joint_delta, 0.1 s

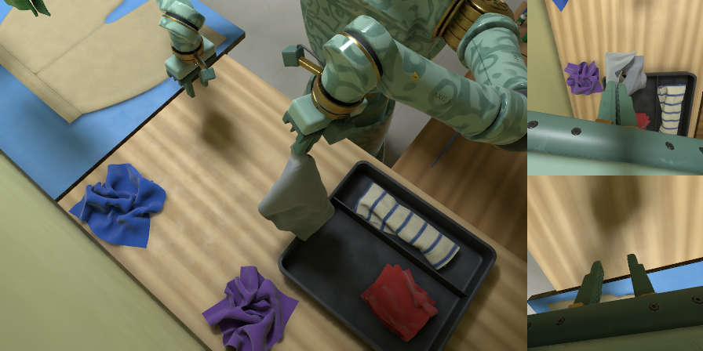R joints 101 48 -86 112 125 -111 13, 489 -206 104, 0 2 -100, 100 -4 0, 34. L joints 126 33 -79 86 146 -125 -8, 565 153 340, 21 -14 -97, -92 30 -24, 2. Torso joints 214. Base. Camera 856 304 933, -32 -26 -91, -65 76 1

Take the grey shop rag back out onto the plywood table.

R501506501499503498494500 L500516507524536466446499 B500500500
